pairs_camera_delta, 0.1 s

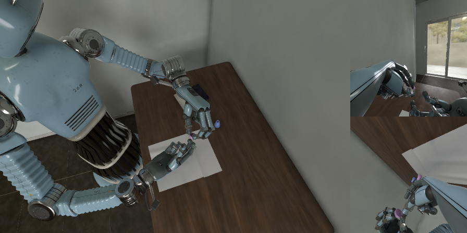R 41 103 644, 49 -78 -39, 56 -6 83, 36, tips 16 63 127, 25 116 127, 6 115 127, -9 63 71, -21 60 63. L 61 54 612, -20 92 34, -73 -37 57, 16, tips 16 -72 127, 26 -102 128, 7 -106 128, -10 -65 58, -22 -63 51. Camera 1523, -9 -53 -84

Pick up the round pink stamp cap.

R: position x=+8 y=-18 z=-12 rotation rx=-0.9 ry=+1.8 rz=+1.4 grip=+1 thumb thumb_x=+0 thumb_y=-1 thumb_z=+0 index index_x=+0 index_y=+0 index_z=+0 middle middle_x=+0 middle_y=+0 middle_z=+0 ring ring_x=+0 ring_y=+0 ring_z=+0 little little_x=+0 little_y=+0 little_z=+0 | L: position x=+0 y=+0 z=+0 grip=-15 thumb thumb_x=+1 thumb_y=-6 thumb_z=-2 index index_x=+0 index_y=+3 index_z=-1 middle middle_x=+0 middle_y=+7 middle_z=-2 ring ring_x=+0 ring_y=+0 ring_z=+0 little little_x=+1 little_y=+0 little_z=+0
